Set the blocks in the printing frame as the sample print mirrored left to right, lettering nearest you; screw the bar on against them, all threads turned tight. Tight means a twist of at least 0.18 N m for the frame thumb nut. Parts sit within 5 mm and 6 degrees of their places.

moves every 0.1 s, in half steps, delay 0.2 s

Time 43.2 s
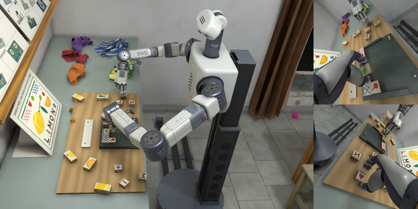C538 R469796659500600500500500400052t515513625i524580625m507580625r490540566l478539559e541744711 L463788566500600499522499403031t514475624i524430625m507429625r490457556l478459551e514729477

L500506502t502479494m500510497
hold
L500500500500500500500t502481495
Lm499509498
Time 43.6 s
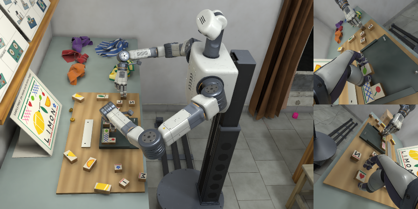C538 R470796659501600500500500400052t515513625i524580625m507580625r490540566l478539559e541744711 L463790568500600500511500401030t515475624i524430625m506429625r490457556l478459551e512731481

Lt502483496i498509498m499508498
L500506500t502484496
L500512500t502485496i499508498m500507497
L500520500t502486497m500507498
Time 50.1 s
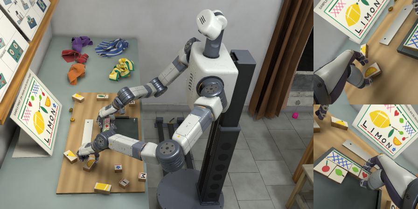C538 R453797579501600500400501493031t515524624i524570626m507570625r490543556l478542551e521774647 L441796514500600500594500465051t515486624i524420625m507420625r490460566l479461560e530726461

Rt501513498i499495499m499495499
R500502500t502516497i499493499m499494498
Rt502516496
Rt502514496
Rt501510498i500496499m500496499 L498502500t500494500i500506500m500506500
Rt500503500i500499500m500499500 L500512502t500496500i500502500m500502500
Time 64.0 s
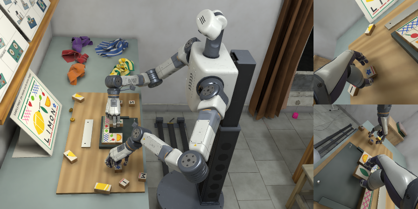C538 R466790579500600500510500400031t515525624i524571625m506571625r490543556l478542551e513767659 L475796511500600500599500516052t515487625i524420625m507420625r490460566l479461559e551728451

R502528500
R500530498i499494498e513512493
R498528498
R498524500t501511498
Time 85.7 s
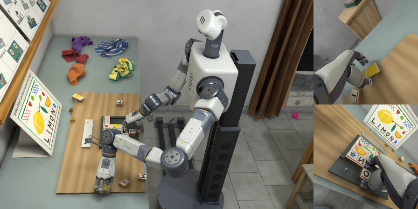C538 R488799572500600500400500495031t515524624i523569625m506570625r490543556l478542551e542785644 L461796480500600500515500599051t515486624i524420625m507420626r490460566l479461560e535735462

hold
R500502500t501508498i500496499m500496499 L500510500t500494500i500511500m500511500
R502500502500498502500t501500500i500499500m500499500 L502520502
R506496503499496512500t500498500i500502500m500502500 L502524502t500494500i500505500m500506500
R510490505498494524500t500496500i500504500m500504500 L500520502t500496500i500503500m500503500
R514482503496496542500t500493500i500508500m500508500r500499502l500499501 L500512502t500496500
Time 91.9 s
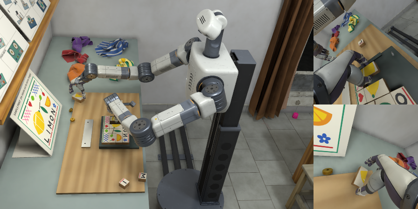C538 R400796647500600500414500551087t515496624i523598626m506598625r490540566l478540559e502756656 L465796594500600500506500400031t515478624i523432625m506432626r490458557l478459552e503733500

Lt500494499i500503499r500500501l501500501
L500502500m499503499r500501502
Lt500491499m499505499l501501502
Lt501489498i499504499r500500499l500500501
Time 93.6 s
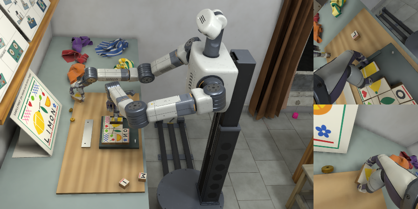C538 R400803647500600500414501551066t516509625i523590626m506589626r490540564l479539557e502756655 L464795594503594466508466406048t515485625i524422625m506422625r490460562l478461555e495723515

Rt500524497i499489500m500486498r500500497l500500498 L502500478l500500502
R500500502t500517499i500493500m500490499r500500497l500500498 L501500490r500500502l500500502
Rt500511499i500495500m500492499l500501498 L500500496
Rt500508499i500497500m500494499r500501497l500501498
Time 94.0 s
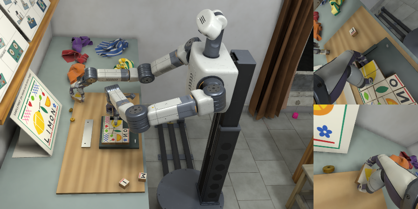C538 R400803647501600500414500551066t515509625i523590626m506589625r490540561l479539554e502756655 L465795587503594466508466406048t515485624i524422625m506422625r490460565l479461558e497723509

Rm500493499
R500496500t500513499i500496500m500492499l500501499 L500498498t500502500i499499500m500499500
R500480500r499501499 L504488502498500500500
R500458500t500514499i500495500m500491499l500501499 L510476503m501499500
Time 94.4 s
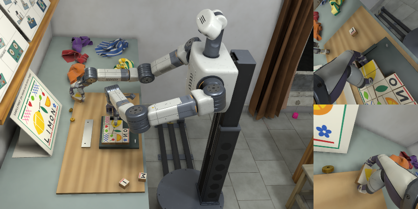C538 R400803647501600500414500551067t515507624i523590626m506589625r490540557l479540552e502756655 L465795587503594466508466406049t515485624i524421625m506421625r490460566l478461559e497723509

R500436498t500513500r499502499e493488515 L510466497506498501500
R502428498502498500500t500512500i500496500m500492499e492486517 L510466483516492501500
R504442496502494500500t500510500i500497500m500493500 L516476457524482502500e530498412
R509468493500488500500 L528490430530472505500m499500500e553506380
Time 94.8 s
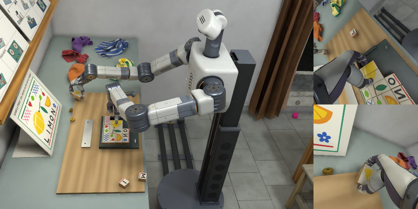C538 R400795647500600500414500551067t515507624i524589626m506589625r490542556l478541551e502755656 L466790587503594467508467406051t515486624i523420625m507420625r490460566l478461559e497721507

R515490489500478500500t500511500r500501500 L541500401531460509500e583514353
R521498486500468500500t500512500i500496500m500492499 L552500382531448509500i501500500e612516341
R528498480500458500500 L557498377523446508500e625508358
R536500477498446500500t500513499m500491499 L559498373513444507500e633502379
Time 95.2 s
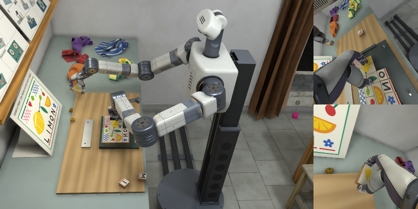C538 R402788646500600501410500543067t515507624i524590625m506589626r490543556l478542551e502755660 L471788574503599487528486405052t515487624i523420625m506420625r490460566l478461559e507722483

R543500472498434500500t501514499 L557500373506442505500e633492401
R547500470500426498500 L557500373502442500500
R549500466500422498500t500513499m500492499 L555500374500444500500
R551500462498418500500t500511500m500493500 L555500372498444500500
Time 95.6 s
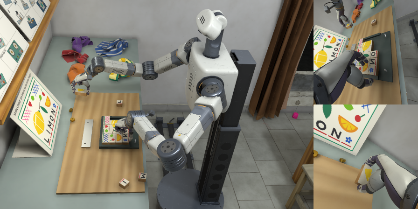C538 R409787641500600501400500507067t515507624i524589625m507589625r490543556l478542551e509758668 L483787549500600500564500423052t515487624i524420625m506420625r490460566l478461559e535722457

R553500463498416500500t500510500i500497500 L553500372498442498500
R555500463498416498500t500508500i500498500m499494499 L551500374500444498500
R553500463498416498500l500500501 L542500383500450500500
R551500462498416498500t500510500m500493499 L535504395498456500500
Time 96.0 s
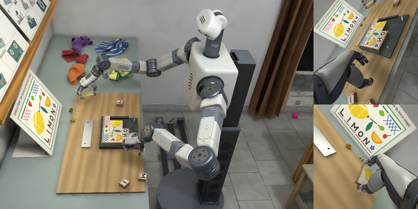C538 R420787633500600501413500451067t515507624i524589625m507589626r490543556l478542551e513758676 L495787522500600500589500455052t515487624i524420625m506420625r490460566l478461559e563716446

R551500462498416500500i499497501 L533520427498466500500
R551502462500416498500l501500500 L530538458500478498500
R553502463500414498500 L520542484500490498500
R553500463500414498500t500514499i500495500m500491499 L507538493
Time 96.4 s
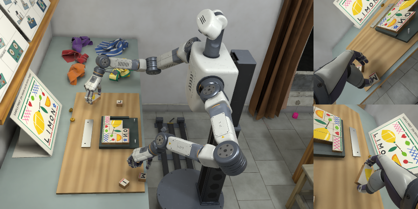C538 R431787625500600501456500410068t515507624i524590625m506589625r490543556l478542551e512756678 L503788501500600500599500485052t515487624i524420625m506420625r490460566l478461559e581706443

R554500461498416498500t500519499i500493500m500489499 L500522500
R554500461500416498500t501520499i500492500m499488499
R554500461500416498500t501519499i500493500m499489499 L500500500
R553498463500416498500t500517499i500494500e467478465
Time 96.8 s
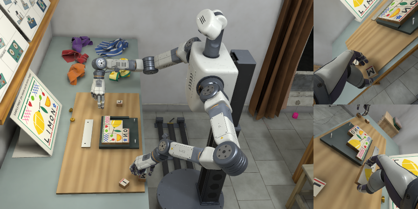C538 R442788618499600500515501401067t515507624i524589626m507588625r490543556l478542551e507754674 L506796499501600500599499490052t515487624i524420625m506420625r490460566l478461559e580707443

R553498463500416498500t500516499m500490499e462462479
R551498462500416498500t500515499i500495500m500491499e457446484
R549500464500420498500t500514499e457440484 L500500500
R549500466500424498500t500513499i500496500e460438478
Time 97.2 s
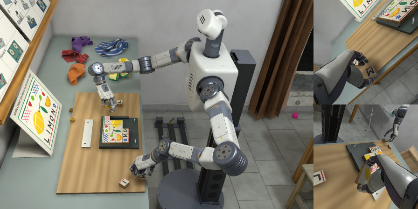C538 R453787609499600500569500428067t515507624i524589626m506588625r490543556l478542551e501749667 L506796499501600500599499490052t515487624i524420625m506420625r490460566l478461559e580707443

R547500468500430500500m500492499e464442477
R541500471500436500500t500512499e468444473
R534500477500448498500t500511500i500497500m500493499e474454474
R524500482500460498500t500510500e482466476
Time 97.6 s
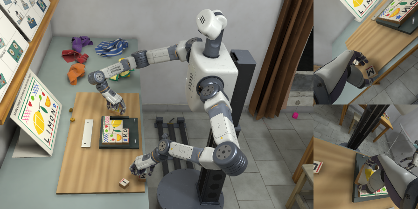C538 R464787602500600500597500475067t515507624i524589625m506588625r490543556l478542551e492737664 L506796499501600500599499490052t515487624i524420625m506420625r490460566l478461559e580707443

R517504487500472500500t500509500i500498500m500494499e488480481
R513508491500480500500m500494500e493488485
R506510497t500510500e497496492
R502508498500496500500m500493500
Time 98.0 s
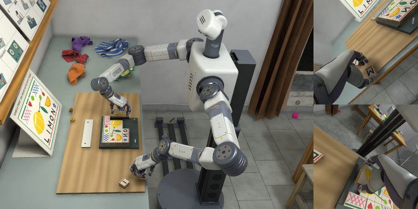C538 R469788598500600500600500507067t515507624i524589625m506588625r490543556l478542551e488729659 L506796499501600500599499490052t515487624i524420625m506420625r490460566l478461559e580707443

Rt500511500i500497500
Ri500496500m500492499
hold
R500500500
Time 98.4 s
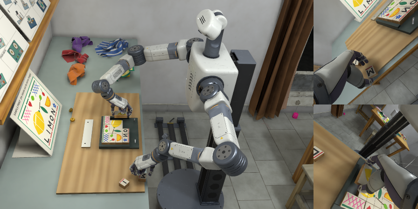C538 R470790598500600500599500512067t515507624i524590625m506589626r490543556l478542551e488729658 L506796499501600500599499490052t515487624i524420625m506420625r490460566l478461559e580707443

hold
R500502502
R500504502500498498500
R502512502
R502522502t500510500i500498501m500494500
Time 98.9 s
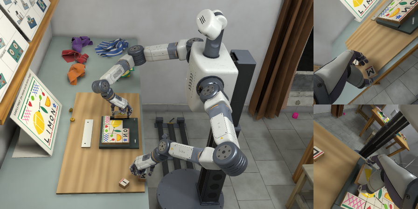C538 R470790598500600500599500512067t515507624i524589625m507588625r490543556l478542551e488729658 L506796499501600500599499490052t515487624i524420625m506420625r490460566l478461559e580707443

R500528500
R500530498
R500530498t500514500i499494500m499491499
R500524500t501521498i499491500m499487498
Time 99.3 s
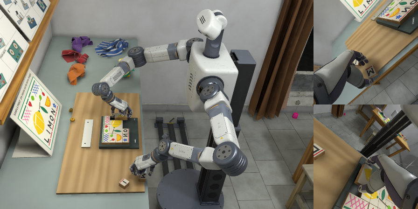C538 R470794598501600500599499513068t515507624i524590626m507589626r490543556l478542551e488731657 L506796499501600500599499490052t515487624i524420625m506420625r490460566l478461559e580707443

R500514500t501523498i499490500m499486498
R500506500m500487498
R500504500t501521498i500492500
Rt500519498m500488498
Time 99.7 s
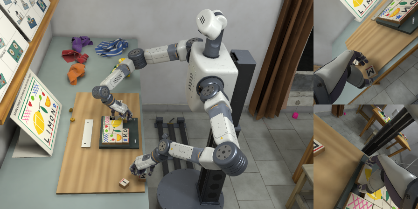C538 R471799598501600500599499513066t515508625i523589626m506588626r490543556l478542551e489733656 L506796499501600500599499490052t515487624i524420625m506420625r490460566l478461559e580707443

Rt500518499i500493500m500489499
Rt500517499i500494500
Rt500516499m500490499
Rt500515499i500495500m500491499
Rt500511499i500496500m500493499 L500502500t500494500i500506500m500506500
R502502500500502500500t500504500i500499500m500498500 L500510500500498502500t501496500i499502500m500502500
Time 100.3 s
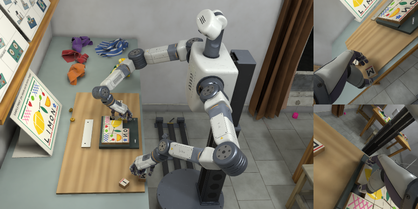C538 R470799598501600500599499513067t515507624i524589626m506588626r490543556l478542551e489733655 L506796499501600500599499490052t515487624i524420625m506420625r490460566l478461559e580707443

R502500500498504502500t500499500i500501500m500501500 L500522502t501484498i499508499m500507499r500499498l501500499
R506494501497506508500t500497500i500503500m500503500 L500532502t500496500i500505500m500505500r500499500l500500501
R508488501498506518500t500496500i500505500m500505500 L500534502t500497500l500500501
R510478501497504530500t500491500i500508500m500507500r500498503l500499501 L500524500t500505501i500500501m500504501r500500501
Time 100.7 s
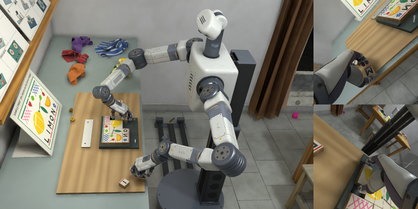C538 R471799598499600500599501511070t515505624i524590625m506590626r490543556l478542551e489733656 L506799499500600500600500491036t515477624i523426625m506425625r490460565l479461559e579708444

R508474501497502536500t500493500i500504500m500505500r500499503l501498505e504474547 Lt500495499i500502499m500503499
R496480500498500526500t500496500i500501500r500498506l500499504 Lt502478495i499511498m500510497r500500497l501500498
R480492498499500512500r500499504l500499503 Lt503464487i498518495m500516493
R466500497r500500502l500500502 Lt504465486i498518495m500517493r500500497l501500497
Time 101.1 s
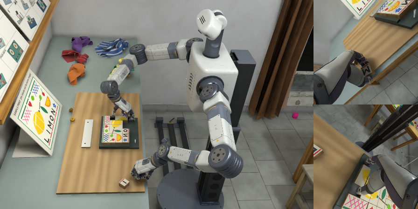C538 R472795598479598498597521508084t515497624i524597626m506596626r490542559l479540554e490730664 L506803499500600500600500490033t515477624i524429625m506429625r490459566l478461560e577711444

R462500497r500500502 L498502500t503468488i498518495r500500497l501500497
R468500497r500500502l501500502 Lt503472490i498517496m499516495r500500497
R476500498r500500502 Lt502476492i498514497m499513496r500500497l500500498
R486500499r500500502l500500502 Lt502480494i499511497m499510497r500500497l500500498
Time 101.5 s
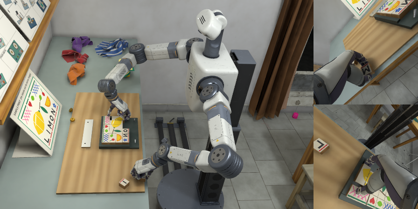C538 R465794598476597498597524508084t515497624i524596626m506596626r490541563l478540557e489729663 L505803499500600500600500490029t515474624i524430625m507430625r490460562l479461556e577711444

Lt501486496i499508498m500507498l500500498
Rm500499500l500500501 Lt501490498i499506499m500505499r500499497l500499498
Ri500498500m500498500r500499501 Lt501492498i499505499m500504499l500499498
R500498500t500506500i500499500m500500499l501499501 L500496500
